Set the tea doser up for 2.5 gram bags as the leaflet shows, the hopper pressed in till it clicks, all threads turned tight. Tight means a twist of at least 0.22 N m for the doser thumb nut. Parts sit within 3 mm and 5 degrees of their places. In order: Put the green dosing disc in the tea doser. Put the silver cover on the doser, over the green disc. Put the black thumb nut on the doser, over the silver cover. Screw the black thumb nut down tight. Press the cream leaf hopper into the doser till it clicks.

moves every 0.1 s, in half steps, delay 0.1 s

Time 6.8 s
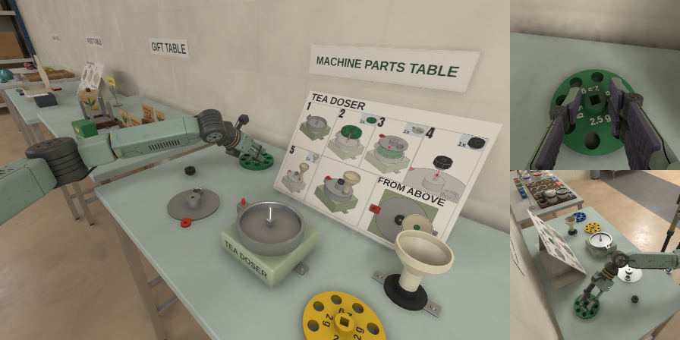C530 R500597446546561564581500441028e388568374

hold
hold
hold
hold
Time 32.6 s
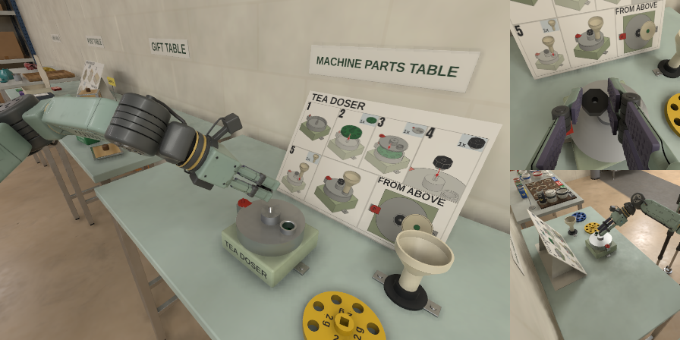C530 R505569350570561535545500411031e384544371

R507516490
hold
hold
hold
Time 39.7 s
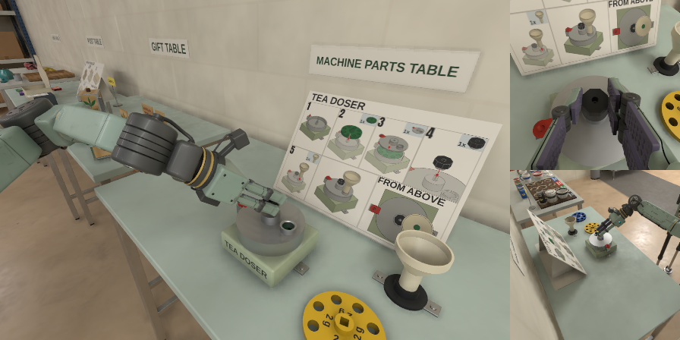C530 R507574346571561535545499411031e388546372

R497500500499498502500
R497502500
hold
R497506500
R498506499
R496506492
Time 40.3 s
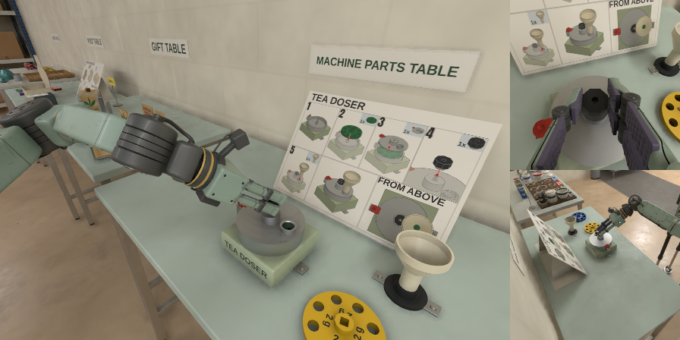C530 R507574346571561536546499411031e388546372

R496506489
R494506491
R496506492499502502500
R498504496500502500500
R500504497
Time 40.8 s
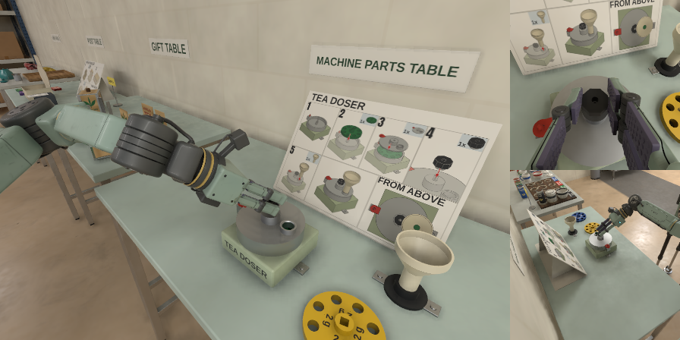C530 R507574346571561536546499411031e388546372

R501504498
R501502498500500500500
R502500501
R502498501500498500500
hold
R502500501
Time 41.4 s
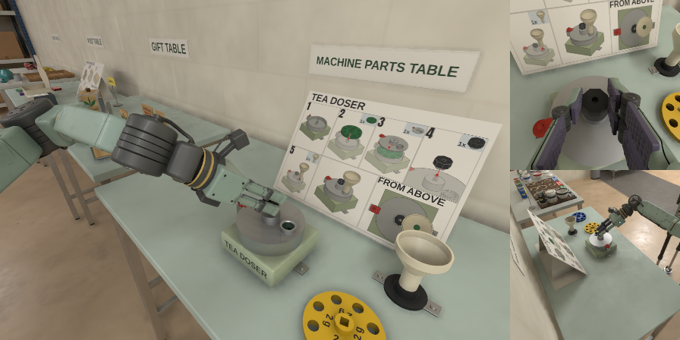C530 R507574346570561537547499412031e388546372

R502502501
R502506501
R502508501
hold
R500508503
R499508502
hold
R496506502
R495506504
R494506505
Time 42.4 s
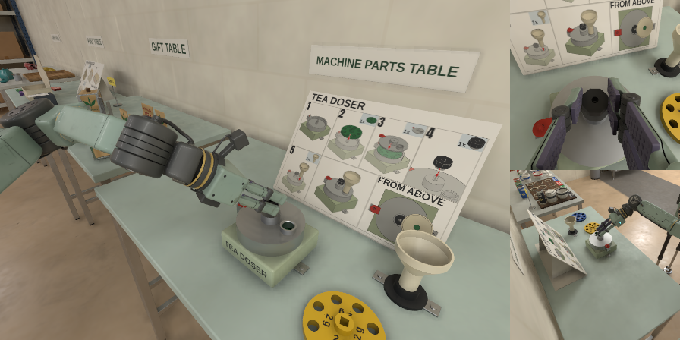C530 R507574346571560537547499412031e388547372

R491506506
R490506507
R492506507
R494506505
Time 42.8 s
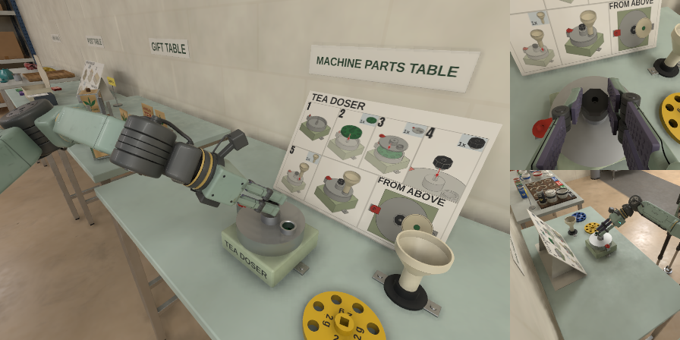C530 R507574346571560536546499411031e387547372

R499506504500500503500
R500506503500502503500
R503506502
R504506501500502503500
R506506499
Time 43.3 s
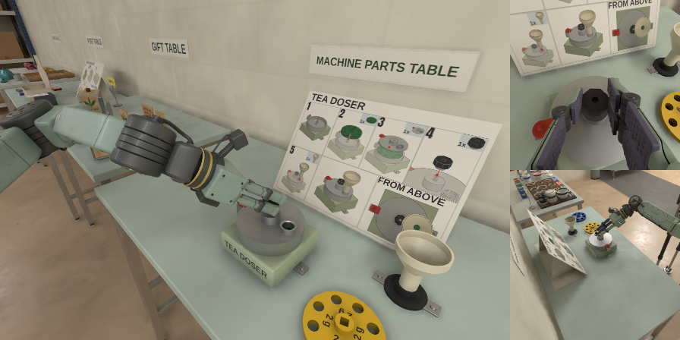C530 R507574346572560535545499411031e387547372

hold
R503506500
R501506498
R503506500
R504506501
R503506502
R505506504
R506508505500500500500
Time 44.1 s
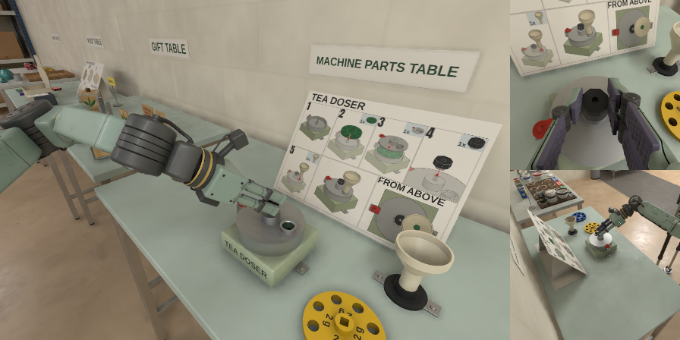C530 R507574346572560535544499410031e387547372

R507506508
hold
R504504508
R502502507
R499500504
R498502503
R496504502
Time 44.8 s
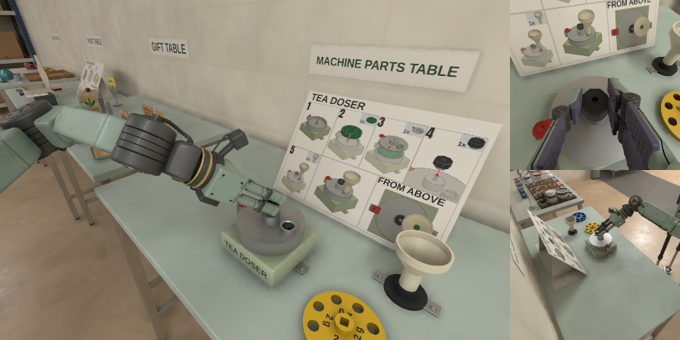C530 R507574346572561534544499410031e387548372

hold
R496506502
R497506500
R500506500502502501500
hold
R502506501
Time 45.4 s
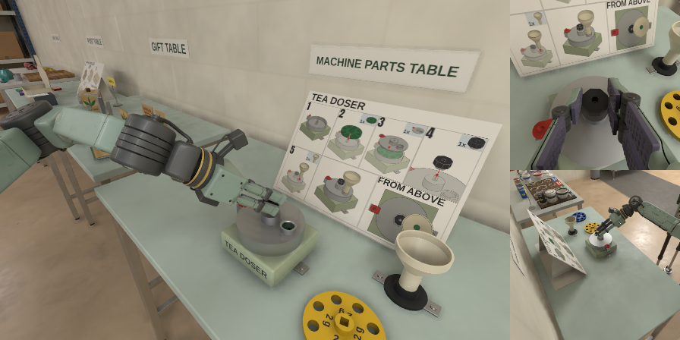C530 R507574346572560534544499410031e387548372

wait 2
R503504502
R506506502
R509506502
R510506500
hold
R507506500
R502506501
R499506502
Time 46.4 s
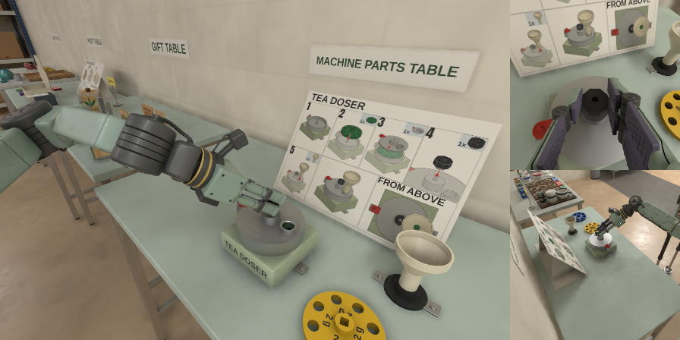C530 R507574346572560534544499410031e387548372

R496506499
R494506501502498501500
hold
R494506501500498503500
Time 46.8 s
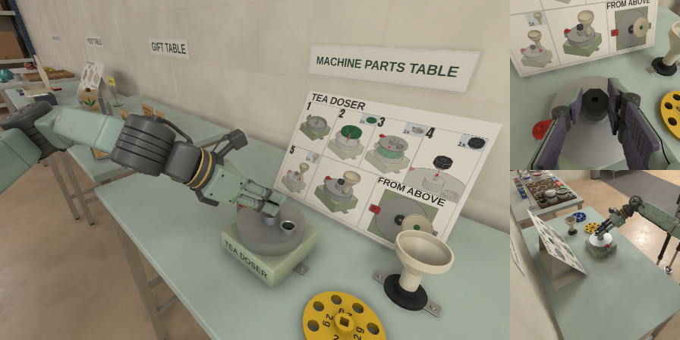C530 R507574346572560535544499410031e387548372

R497506500
R499506502
R497506500
hold
R498506499
R500506497
R501506496
R502506494
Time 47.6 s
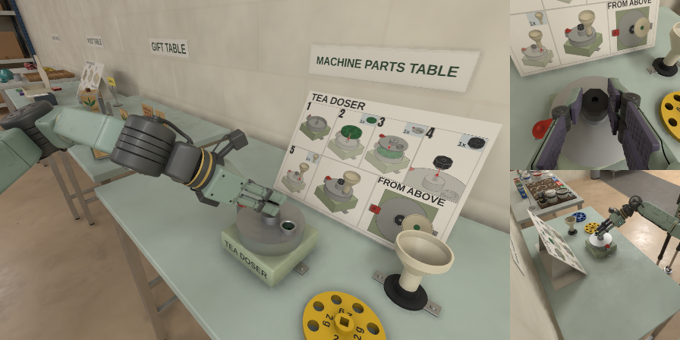C530 R507574346572560535545499411031e387548372

R502506491
R501506488
R502506487
R504506485
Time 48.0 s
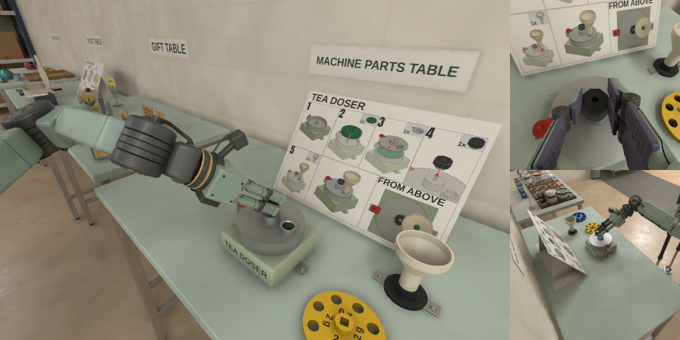C530 R507574346571560536546499411031e388547372

R502506487
R502506491499502502500
R501506496499500502500
R500504497499498502500
R500506500
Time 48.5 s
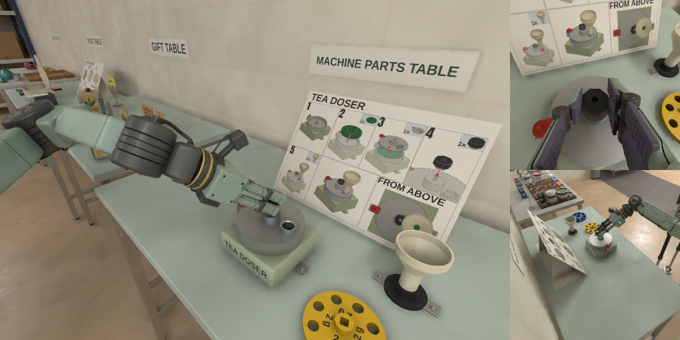C530 R507574346571560537547499411031e388547372

R499506502499498502500
R498506503
R499506504
hold
hold
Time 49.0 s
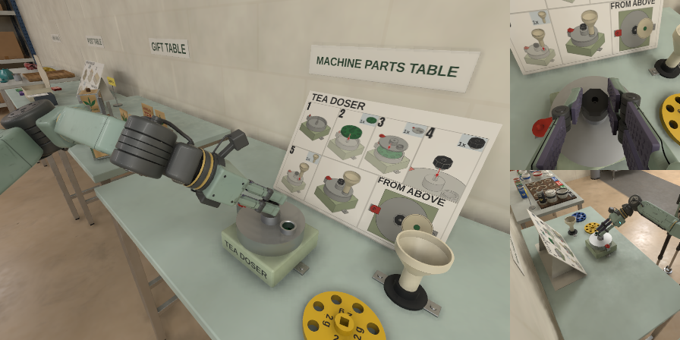C530 R507574346571560537547499412031e388547372

hold
R498506503
R496506502
hold
R493508502
R490506500
R490506500500498503500
R491504498
R494502498500500503500
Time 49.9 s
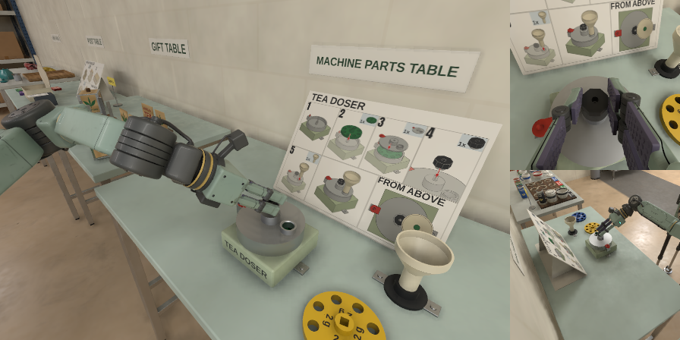C530 R507574346571560537547499412031e388547372

R498500499500502503500
R502500501
R504502501
hold
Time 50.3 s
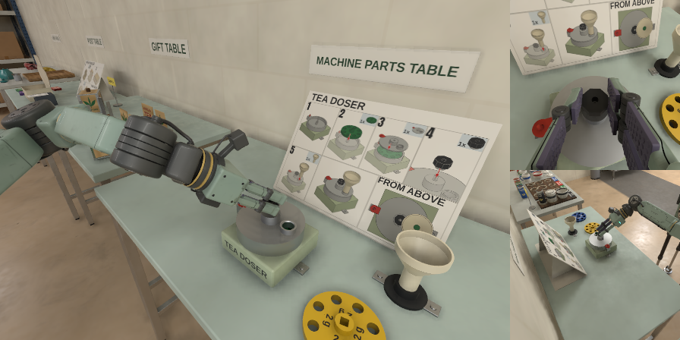C530 R507574346571560537547499412031e388547372

R504506501
R504508501
hold
R502508501
hold
R500506500
R499506502
R500506500
R497506500
hold
R496506502
R493506502
R492506504
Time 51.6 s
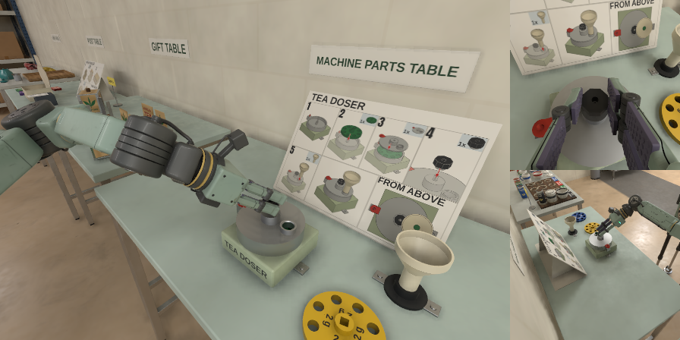C530 R507574346571560536546499411031e388548372

R491506506
hold
hold
R499500502500500500500
hold
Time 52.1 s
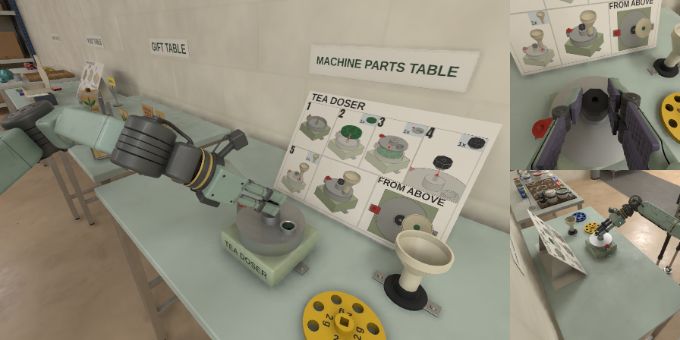C530 R507574346571560536546498411031e387548372

R499500502
hold
R500500500500500500500
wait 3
R500500500500500500512
hold
hold
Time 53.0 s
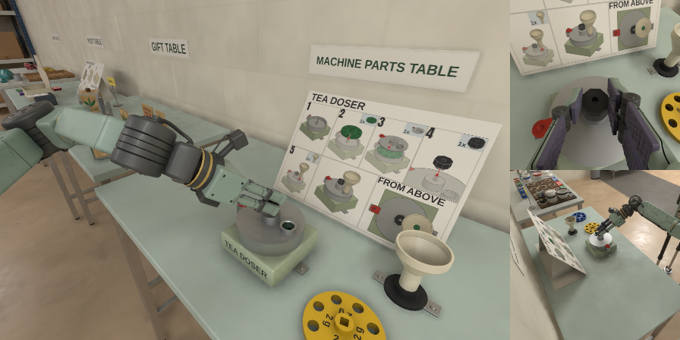C530 R507574346571560536546498411031e388548372

hold
R500500500499500502500
R498504503496496515500
R495508506492494527500
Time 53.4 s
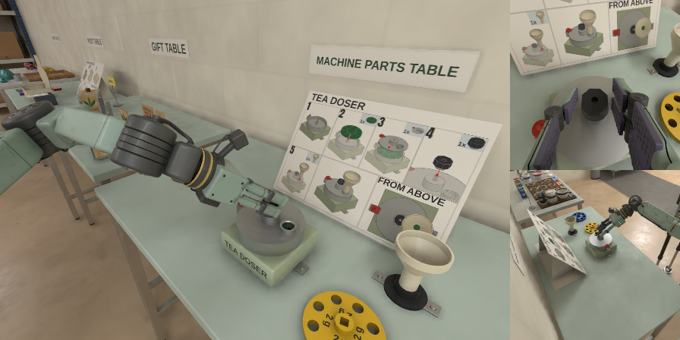C530 R507574346571561535546498411043e388548372

R498506506487496530500
R502504504484500531500
R503502502483500532500
R503502502483500532500
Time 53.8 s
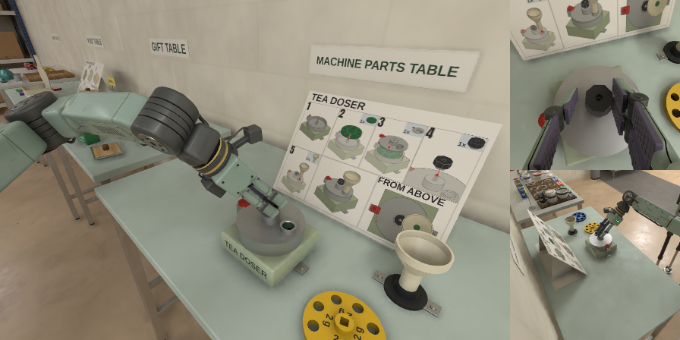C530 R507576347556577531548501412043e394542370

R503502502483500530500
R502504501483500530500
R500504500483500532500
R500504500484500531500
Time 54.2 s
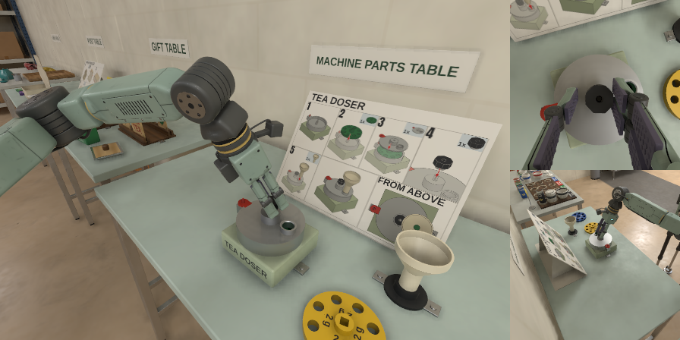C530 R507576347536591520548500412043e403540368

R500504500484500531500
R500502500484500531500
R500500500484500531500
R498498499485500529500
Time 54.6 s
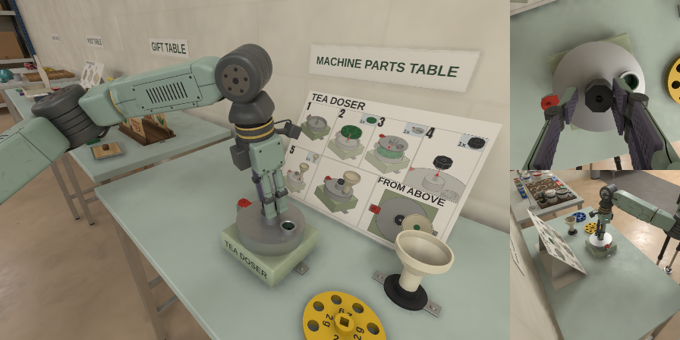C530 R507577347510599506547501412043e417538363

R498500499491500518500
R500500500
hold
hold
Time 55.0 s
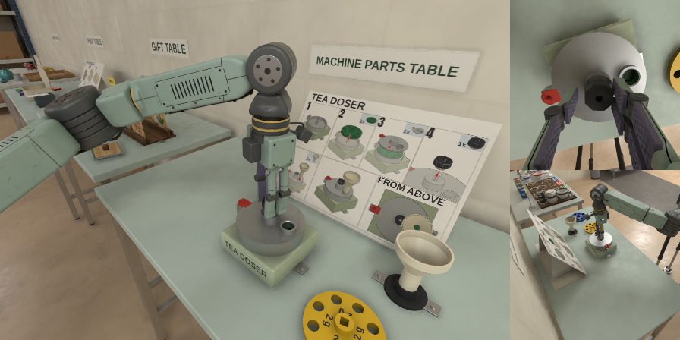C530 R507577347499600500547501412043e421538361

R505498496500486500500
R508496496500466500500
R507496498500440500500
R503500500501418498500
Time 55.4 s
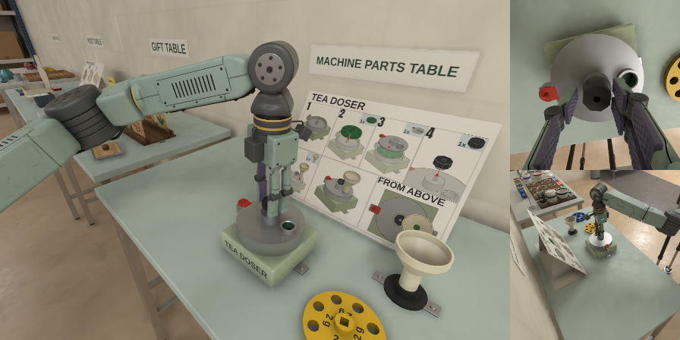C530 R508576347499600500562501421043e422537359

R500500500501408498500
R500500500500406500500
R500500500500406500500
R500500500500404500500
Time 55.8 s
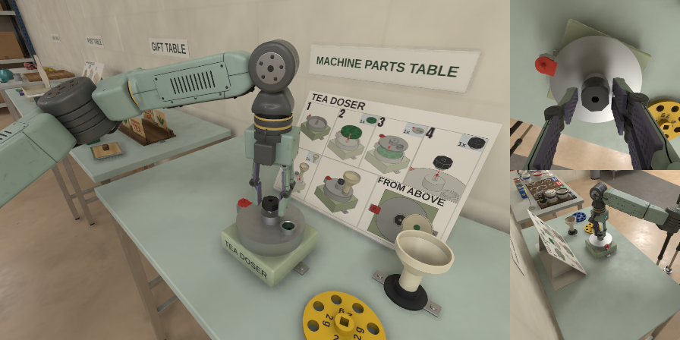C530 R509576347499600500598501479043e421533359

R500500500502406501500
R500500500502412501500
R500500500501446498500
R500500500501482498500e498504503
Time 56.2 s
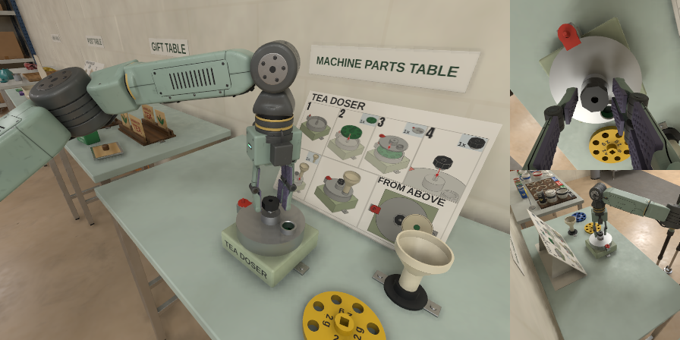C530 R509576347499600500591501542043e421529357

R500500500500496500500
R501500498499500502484
hold
hold
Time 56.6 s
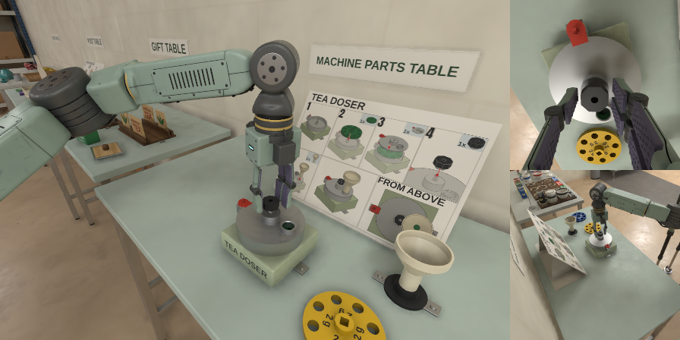C530 R509576347499600500589501545041e421530357

hold
hold
hold
R500500500500500500493
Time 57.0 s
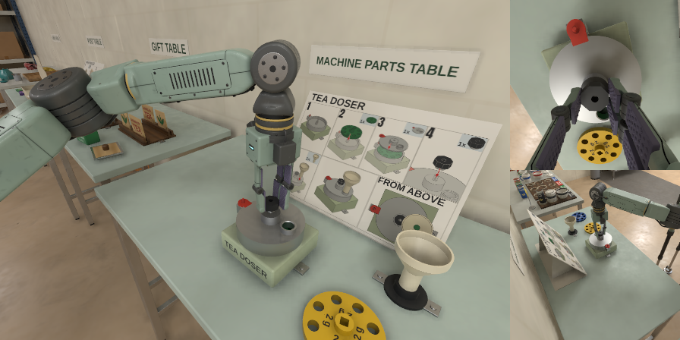C530 R509576346499600500589501545032e421530357

R500500500500500500504
R500500500500508500500
R500500500500546500500
R500500500498588499500
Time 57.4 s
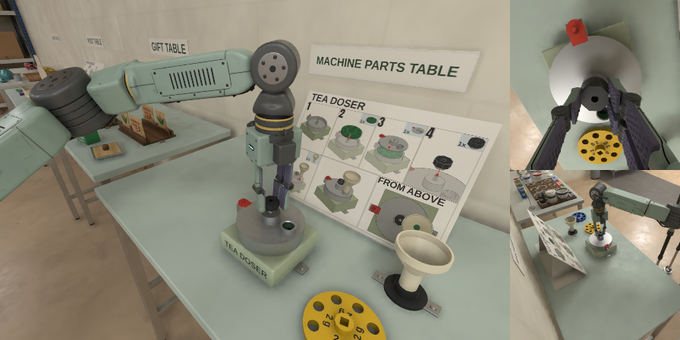C530 R509576346499600500592501540032e421531358

R500500500498610499500
R500500500498610499500
R500500500499612502500
R500500500499612502500
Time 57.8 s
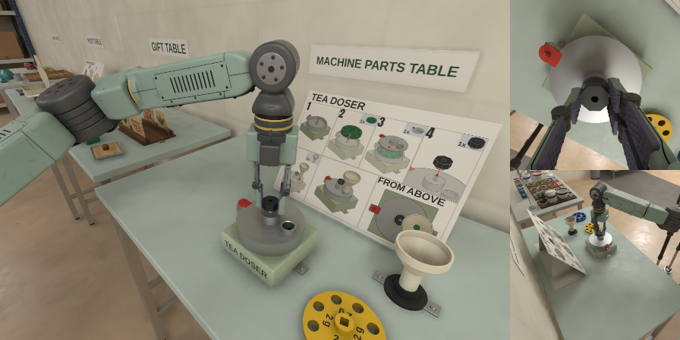C530 R508576346499600501596501473032e422534359

R500500500497610500500
R500500500497610500500
R500500500499610502500
R502500501499612502500
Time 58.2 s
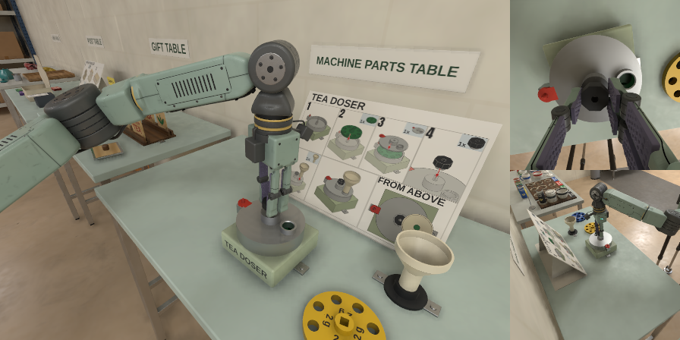C530 R508576347499600501545501411032e423538360

R502500501499610502500e498498499
R500500500497610500500
R500500500497614500500
R500500500499614502500e503504500
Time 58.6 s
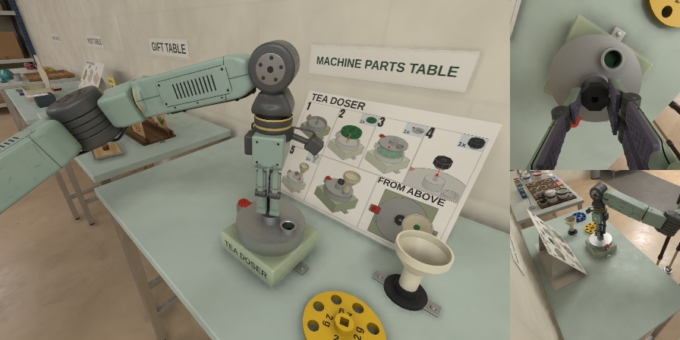C530 R508576347499600501455500411032e423539360

R500500500499614502500e497490498
R500500500499610502500
R500500500498610503500
R500500500498610503500e506506499
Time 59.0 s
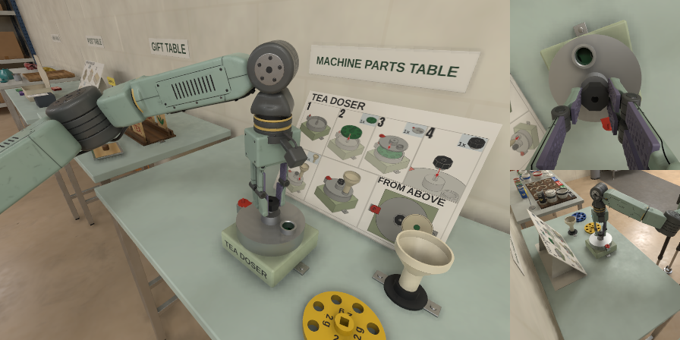C530 R508576347500600501406500465032e422539360

R500500500499612502500e501486496
R500500500499610502500
R500500500499612502500
R500500500499610502500e506504499
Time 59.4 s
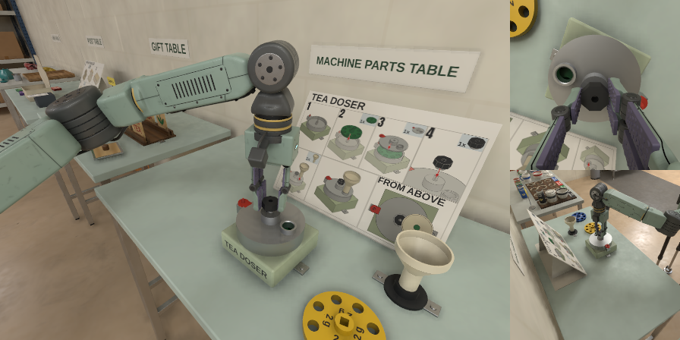C530 R509576347500600500416500554032e423539360

R500500500499612502500e500490497
R500500500499604502500
R500500500499566502500
R500500500500524500500
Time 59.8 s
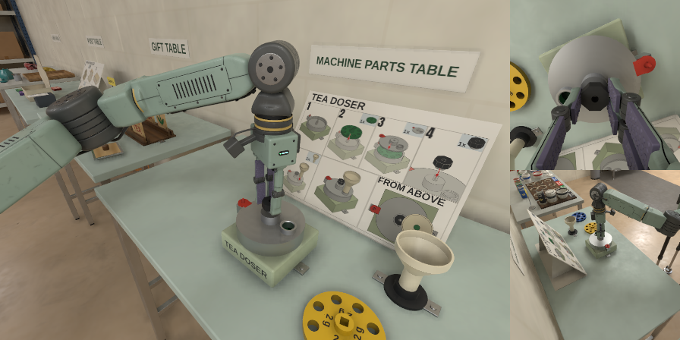C530 R509576347499600500477500597032e423539360

hold
hold
R500500500500500500510
R500500500500500500509
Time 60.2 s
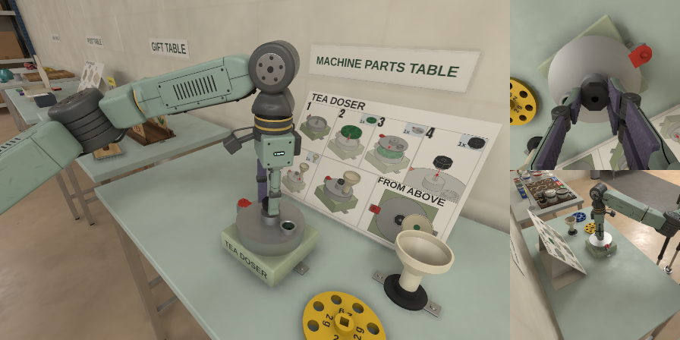C530 R509576347499600500481500598032e423539360

hold
hold
R500500500500492500500
R500500500500456500500
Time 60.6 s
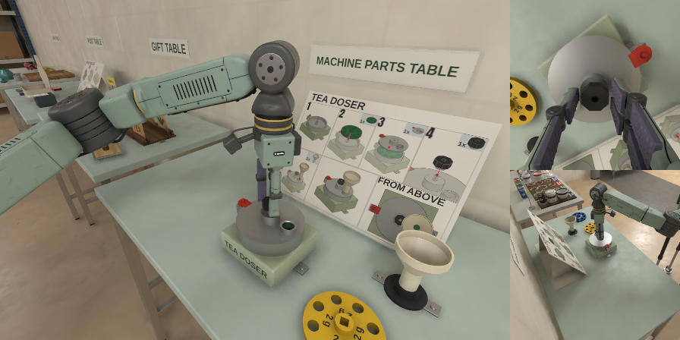C530 R509576347499600500481500598041e423539360

R500500500500418500500
R500500500502400501500
R500500500502396501500
R500500500501394498500
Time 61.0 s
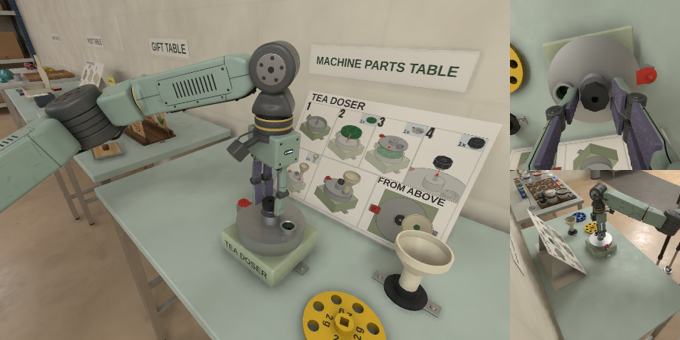C530 R509576347499600500436499577041e423537360

R499500502501396498500
R499500502500396500500e493476492
R501500498500394500500
R500498500501394498500
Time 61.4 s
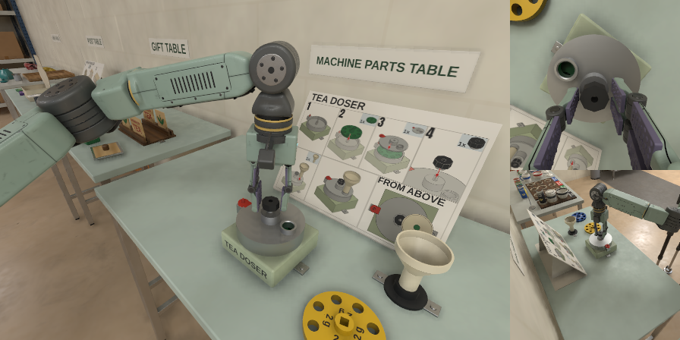C530 R508576347499600500400499509041e421533359

R500500500501398498500
R500500500500394500500
R500500500500396500500e503500500
R500498500502394501500
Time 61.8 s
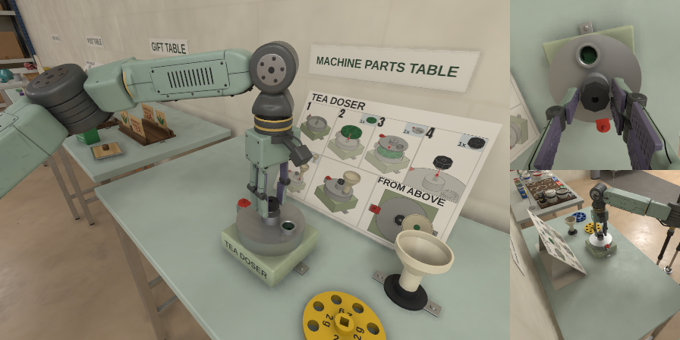C530 R508576347499600500423499436041e420528357

R500500500502394501500e502504501
R500500500501394498500e500504503
R500502500501394498500
R500500500501394498500e500498500
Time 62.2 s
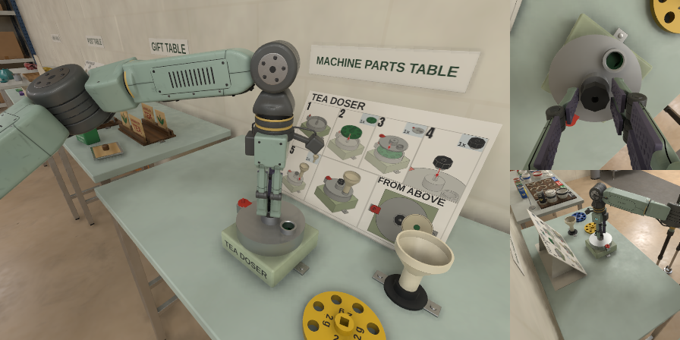C530 R509576347499600500491500400041e421529357

R500498500502396501500e502506501
R500500500500394500500
R500500500501396498500e500498500
R500498500503396500500e502504501
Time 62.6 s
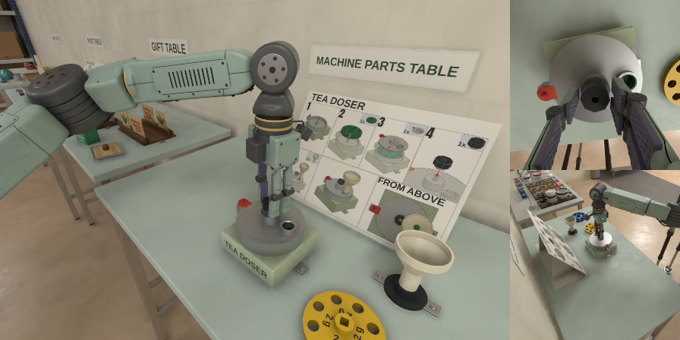C530 R509576347499600500571501430041e420528357

R500502500500394500500
R500502500500394500500e502504501
R500498500500394500500
R500500500500394500500e500498500
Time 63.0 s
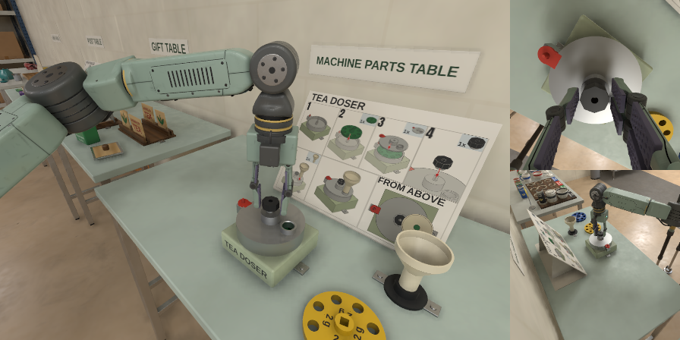C530 R508576347499600500600501500041e420529357

R500500500503394500500e500506503
R500500500502394501500
R500500500500402500500
R500500500500438500500
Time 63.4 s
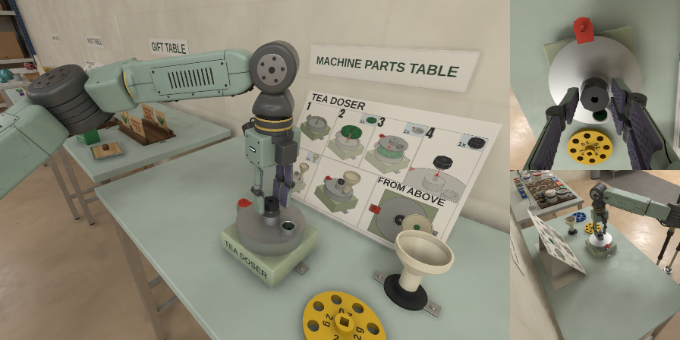C530 R509576347499600500577501564041e421529357

R498500499500478500500
hold
R500500500500500500486
hold
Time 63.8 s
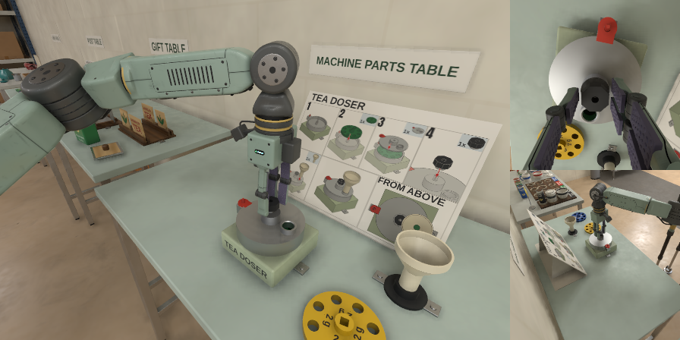C530 R508576347499600500556500583041e420527356

hold
hold
hold
R500500500500502500493
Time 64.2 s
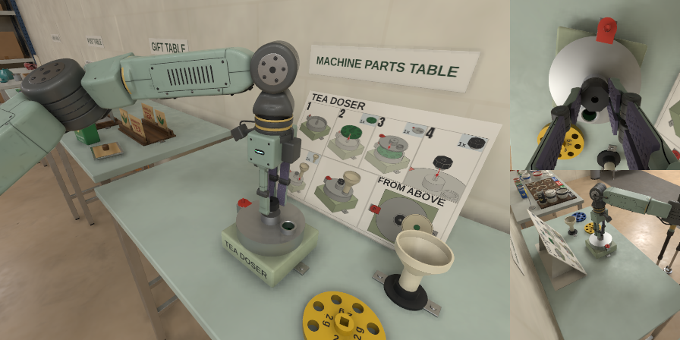C530 R508576347499600500556501583032e420527356

R500500500500508500504
R500500500500544500500
R500500500500582500500
R500500500498602499500
